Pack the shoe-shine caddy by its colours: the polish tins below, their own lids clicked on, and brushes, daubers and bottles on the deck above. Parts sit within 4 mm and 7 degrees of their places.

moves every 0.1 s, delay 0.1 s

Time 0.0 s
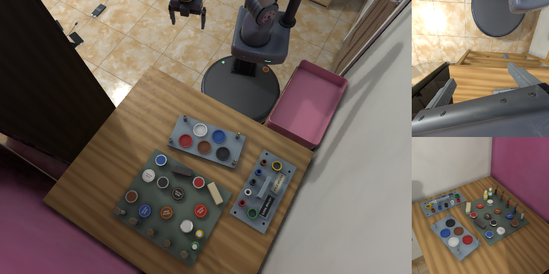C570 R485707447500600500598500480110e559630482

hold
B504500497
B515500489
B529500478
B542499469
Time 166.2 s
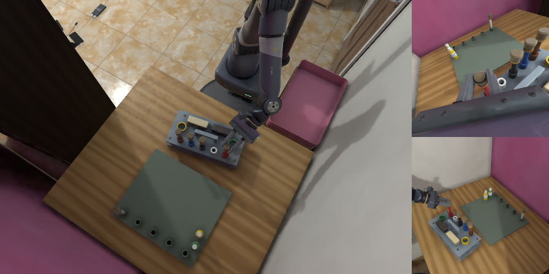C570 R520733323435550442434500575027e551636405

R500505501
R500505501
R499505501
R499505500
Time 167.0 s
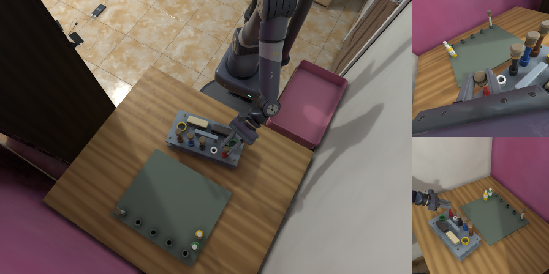C570 R520736322435550442434500575027e552637402

R499499501500500500518
hold
hold
hold
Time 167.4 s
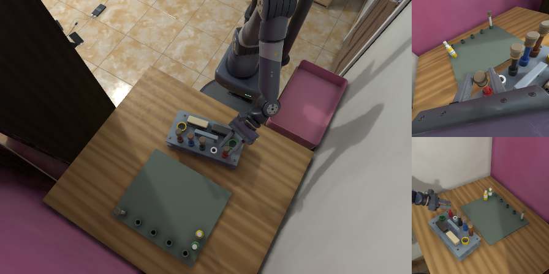C570 R520736323435549442433500575040e552637403

R499499500
R500489500
R498477500
R486472493
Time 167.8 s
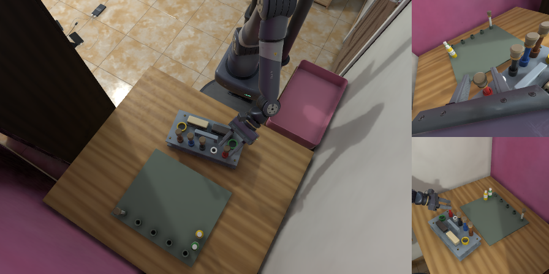C570 R520735322435549442434500575045e551637404

R471475485500501500500
R459483478500502500500
R453491475
R451497474500502501500
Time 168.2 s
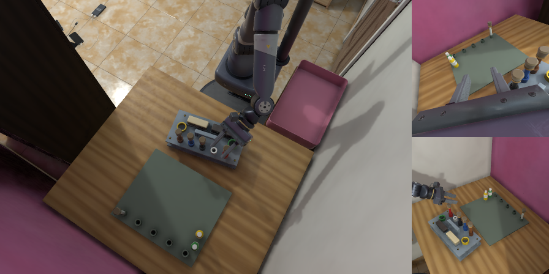C570 R509725316434550443435500576045e547635408

R450500474
R450504474500502500500
R452507475500502500500
R452510475499502500500
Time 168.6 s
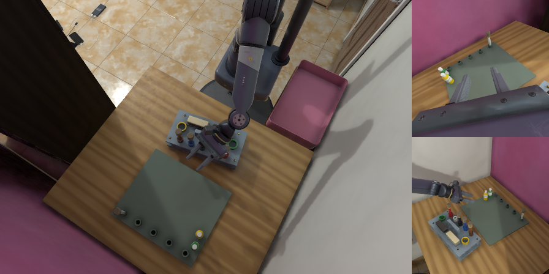C570 R485725303432550446437500578045e536641396

R452511475499502500500
R453510475500502500500
R452511475500503500500
R453512475
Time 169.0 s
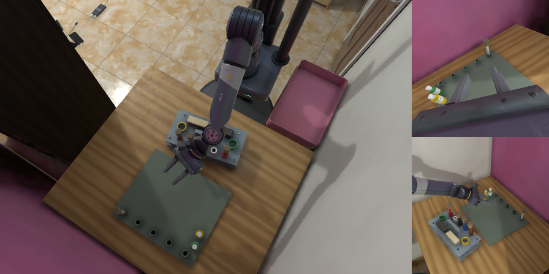C570 R464729292431550448440500580045e526651384

R453513475500502500500
R453513475500502500500
R454513475499502500500
R454515475
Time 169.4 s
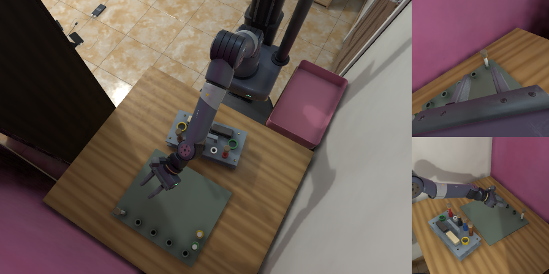C570 R445734282430551450442500582045e517661377

R457517477500501501500
R466517482500501501500
R479516488
R490509495
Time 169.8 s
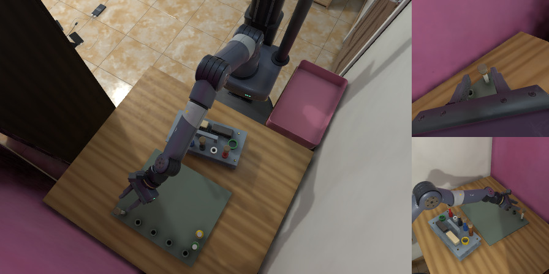C570 R427741272428550452444499583045e507679368

hold
hold
hold
hold
hold
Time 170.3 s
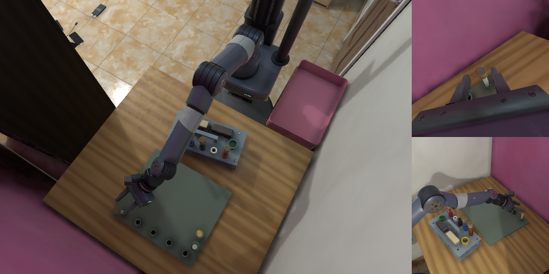C570 R424744271428550451444500583045e505683367

R501500501
hold
R501499501
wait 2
R496504498
R490509494
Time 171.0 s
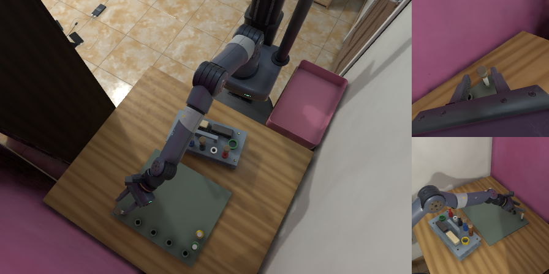C570 R425744271428550451444500583045e505682367

R487512493
R487511494
R489509494499501500500
R491508495
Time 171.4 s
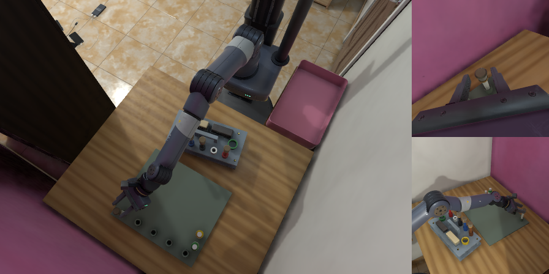C570 R420749268428550452444500583045e502691365

R495504498
hold
hold
hold
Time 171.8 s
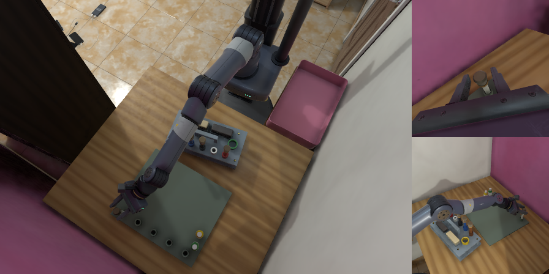C570 R417751266428550452444500583045e501697363

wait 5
R500499502500500500495
hold
R500499501500500500495
hold
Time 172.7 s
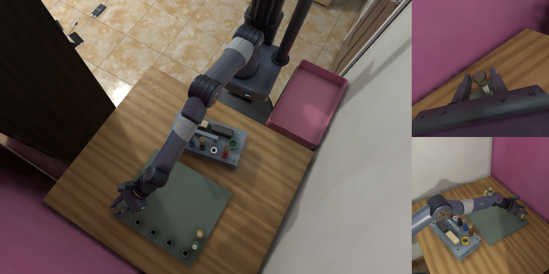C570 R417751266428550452444500583040e501697364

R500499501500500500495
hold
R500499501500500500495
hold
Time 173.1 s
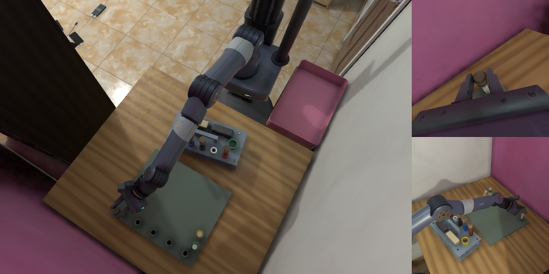C570 R417751266428550452444500583028e501697364

R501499501500500500495
hold
R500499501500500500495
R500499501
R500494501500500500504
R500486501
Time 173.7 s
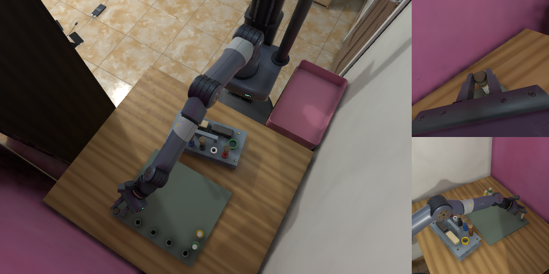C570 R417751266428550452444500583027e501697364

R500479501
R500476501
R505477504500501500500
R513477509499502500500
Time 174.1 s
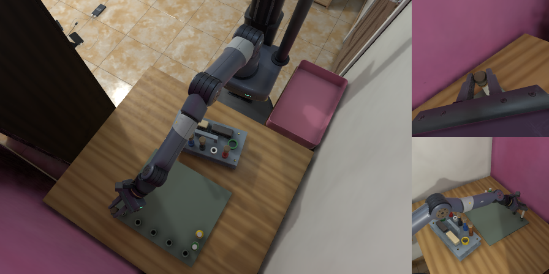C570 R417743266428550452445500583027e502691365

R523479516500505500500
R533481524500508500500
R540485528500510500500
R541487530501511499500
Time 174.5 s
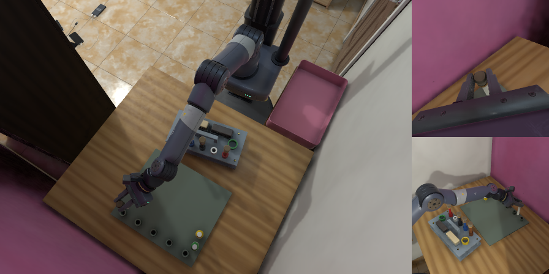C570 R427735273425550457450500587027e509678368

R541488530501513499500
R541489531500514500500
R542490531500514500500
R542491531501514500500
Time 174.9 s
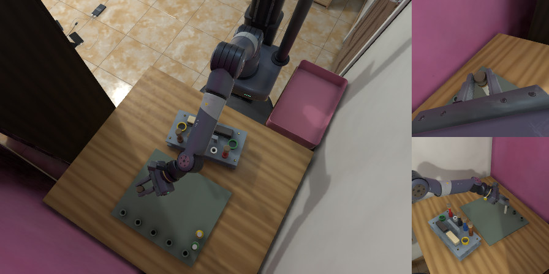C570 R445729286418550471467501594027e521664373

R542492531501515500500
R543492532500516500500
R542492532500516499500
R543491532501515499500
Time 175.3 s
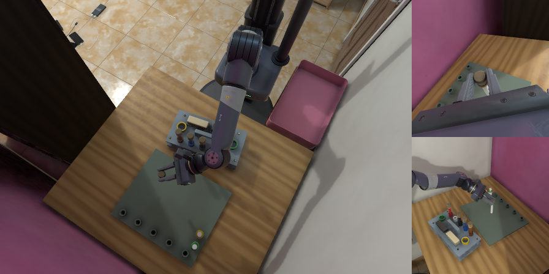C570 R463726299414549489488500599027e531656376

R543492531501514500500
R544493532500515500500
R543495532500514499500
R545496532501514499500
